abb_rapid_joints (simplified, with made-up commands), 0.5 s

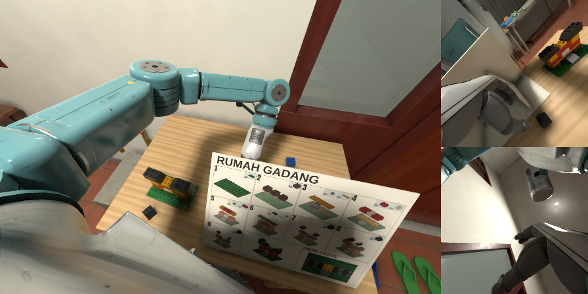R joints -11 15 23 140 -30 40 30, 377 -242 430, 90 21 38, -43 54 72, 96, tips 15 -12 123, 21 106 124, 4 106 125. L joints 88 18 -95 70 115 -97 -120, 444 105 129, 0 0 -100, 99 14 0, 46, tips 15 -16 124, 21 -77 125, 4 -77 125. Torso joints 281. Base. Head 29 52. Camera 145 36 587, 55 30 -78, 48 -88 0
T_ROB_R: MoveAbsJ [-11.0,14.7,22.5,139.9,-29.8,39.8,29.8], v10, fine, tool0;
T_ROB_R: g_MoveTo 96.0;
T_ROB_R: Set_thumb [15.0,-12.0,123.1];
T_ROB_R: Set_index [21.2,105.7,124.2];
T_ROB_R: Set_middle [4.1,106.2,125.3];
T_ROB_L: MoveAbsJ [87.8,18.1,-94.8,70.1,115.4,-97.4,-119.7], v10, fine, tool0;
T_ROB_L: g_MoveTo 46.1;
T_ROB_L: Set_thumb [15.4,-15.9,124.3];
T_ROB_L: Set_index [21.3,-77.0,125.4];
T_ROB_L: Set_middle [4.1,-76.9,125.0];
Set_torso [280.9];
Set_base [0.0,0.0,0.0];
Set_head [28.7,51.5];

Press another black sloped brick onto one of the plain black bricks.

T_ROB_R: Set_thumb [15.0,-11.9,123.1];
T_ROB_R: Set_index [21.2,105.6,124.3];
T_ROB_R: Set_middle [4.0,106.1,125.3];
T_ROB_L: MoveAbsJ [83.2,17.6,-95.6,66.4,112.0,-94.9,-123.4], v100, fine, tool0;
T_ROB_L: Set_thumb [15.6,-15.3,124.3];
T_ROB_L: Set_index [21.2,-77.7,125.4];
T_ROB_L: Set_middle [4.1,-76.9,124.9];
